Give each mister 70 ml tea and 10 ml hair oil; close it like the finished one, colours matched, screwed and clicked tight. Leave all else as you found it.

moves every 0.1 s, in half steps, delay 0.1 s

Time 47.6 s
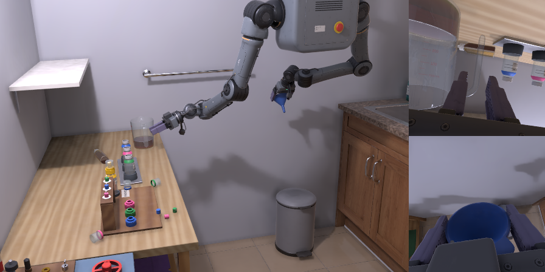C517 R597628833484576562597500525088e691576789 L422644741412536468534500406030e525587713

L466512489
L473510490
L485506494
L495502498
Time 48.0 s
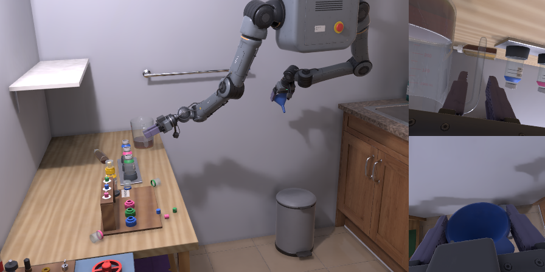C517 R597628833484576562597500525088e691576789 L416646739412536468534500406030e521585715

hold
L500500500500500500470
L500500500
hold
hold
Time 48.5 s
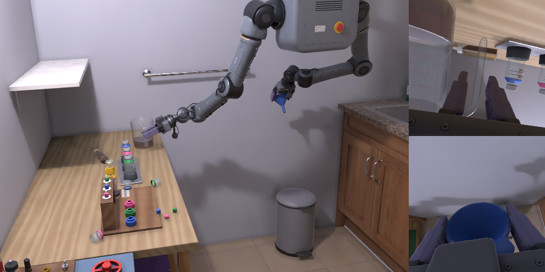C517 R597628833484576562597500525088e691576789 L415647739412536468534500406030e521585715

hold
hold
hold
hold
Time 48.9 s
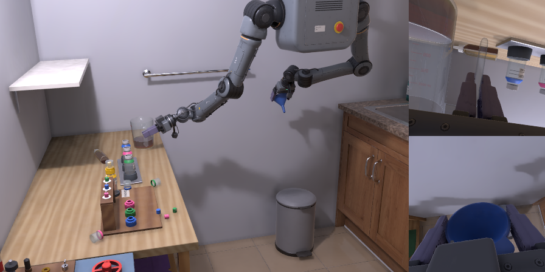C517 R597628833484576562597500525088e691576789 L415646739412536469534502406010e521585715

hold
R485496486500492500500 L502480499
R467492470498482501500 L502456499
R446490453498470501500 L498430501e500506463
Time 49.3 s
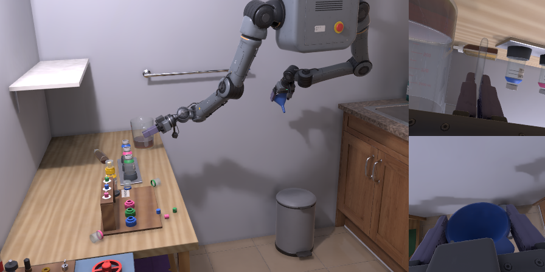C517 R595628831481577562596501529088e691577788 L416644739413537468534499406010e522586712

R431486443498464501500 L501418506504502502500e500504456
R422484436499460503500 L512428525504518502500e512508436
R422484436502458503500 L526446543504536502500e520510410
R425484432503458505500 L539462553506550503500
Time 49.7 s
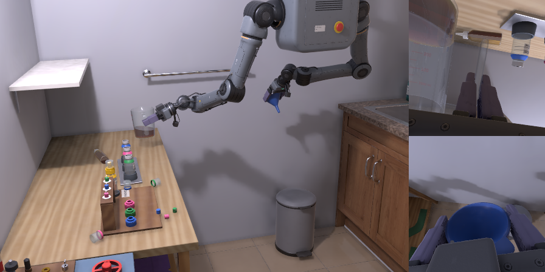C517 R580625819464577553584502554088e687581784 L418629743410537477524499403010e524588697

R424482431503460505500 L545468564506556503500
R423482433506460506500 L547470567505558502500
R422482436507460508500e474508494 L551472570504558500500
R427484436507460508500e471506498 L552472567506558499500
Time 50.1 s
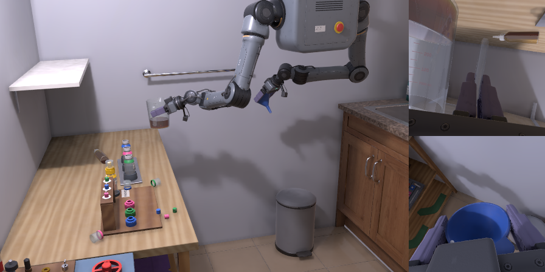C517 R565621805448574544566502575088e683583781 L427623755408537512487501401010e526586680

R431484438508464509500 L555472568507560501500
R445486451507472508500 L556472567506560499500
R463490468505480504500 L558472566505558497500e452452447
R482496485504490502500 L558470566505558497500e441448460
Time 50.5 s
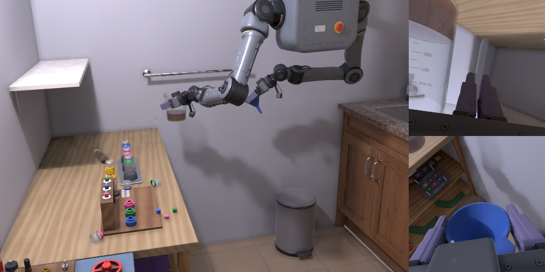C517 R549618791433568531542500591088e676584781 L441617771426538556441504419010e518575660

L559472563505558497500
L561472562505558497500
L562472561505560497500
L560472560504558495500
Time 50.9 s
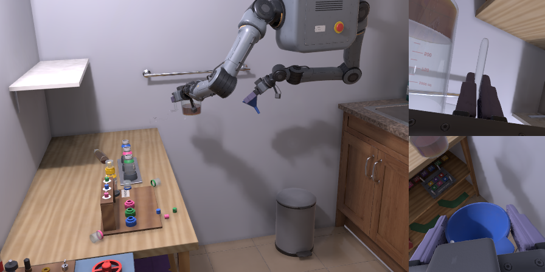C517 R548617790432567530540500592088e675584781 L453612783454537580415506448010e508567657

R498498501 L557472555503556494500
L547476542502546495500
L533482530502532496500
L516492516502516496500
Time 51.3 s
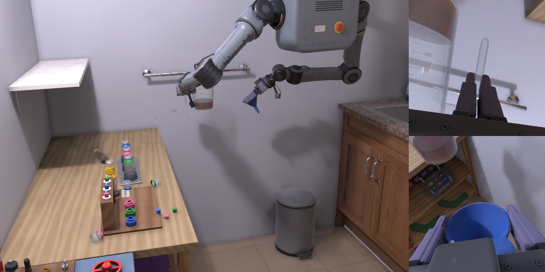C517 R548617790432567530540500592088e675584781 L466606794490537593401508487010e495559661

hold
hold
hold
B500502502
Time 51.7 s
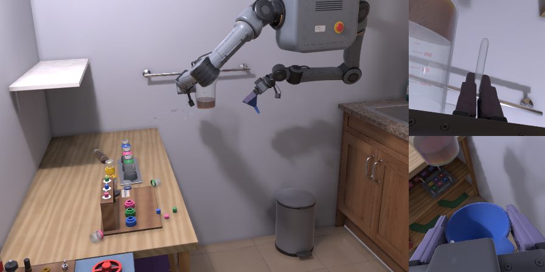C517 R548617790432567530540500592088e675584781 L468605796497536593401508494010e493558663

B502507510
B505514521
B508522532
B511530541
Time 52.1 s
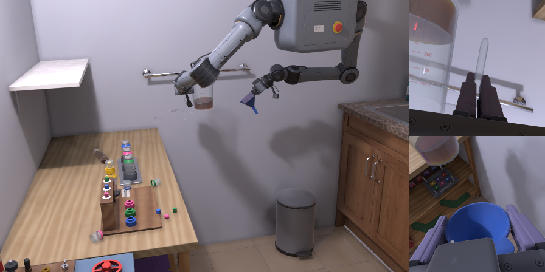C517 R543617788431567528537500593088e670584783 L463606792494536593401509490010e492558659

B513536550
B514541558
B515546565
B515550571
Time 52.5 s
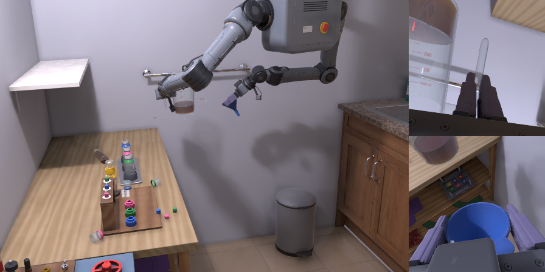C517 R512617773427567516521500598088e633584791 L432605762478536591404509473010e484558633

B516552574
B517554577
B517555578
B517555577
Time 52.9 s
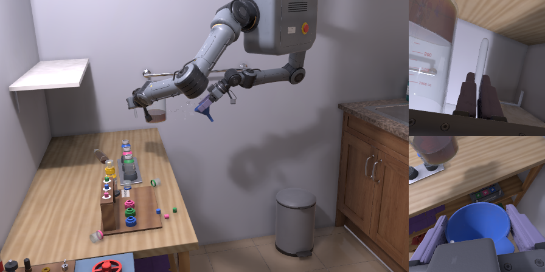C517 R477617745426567498497499600088e590584790 L401605716458536583413509452010e482558602

B516553574
B516550571
B515546566
L501498502 B513541559
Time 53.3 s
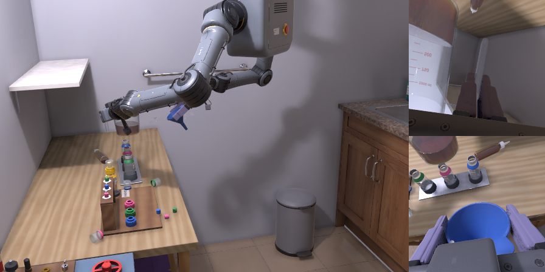C517 R449617710428567482475500597088e551584780 L382605665440536571426508434010e486558573

B512536551
B510530542
B508523533
B506515523
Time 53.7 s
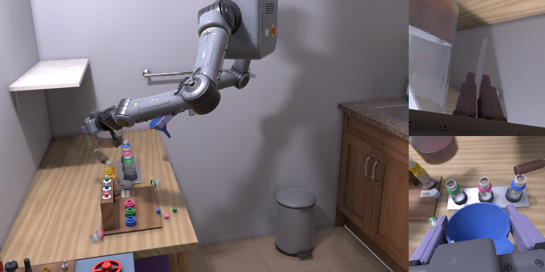C517 R436617684431567471461500592088e528584770 L376605629430536562436508423010e492558555

B503508512
hold
hold
hold
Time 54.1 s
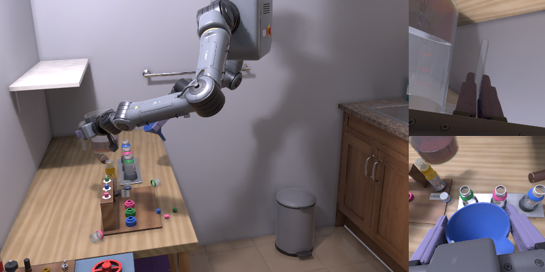C517 R434617678432567469458500591088e525584768 L376605622428536559439508421010e494558553

hold
R499500498
hold
hold
